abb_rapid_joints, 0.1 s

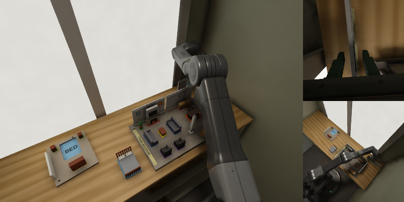R joints 27 69 32 -13 73 70, 682 -440 102, -1 -24 -97, -100 5 0, 35. Torso joints 445. Base. Camera 123 221 731, 60 -38 -70, -55 -84 -2
MoveAbsJ [26.8,69.3,31.9,-13.3,73.3,69.5], vmax, fine, tool0;
g_MoveTo 34.9;
Set_torso [444.9];
Set_base [0.0,0.0,0.0];

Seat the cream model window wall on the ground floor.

MoveAbsJ [26.7,69.5,31.6,-13.3,73.6,69.5], vmax, fine, tool0;
g_MoveTo 0.0;
Set_base [0.0,-0.2,0.0];
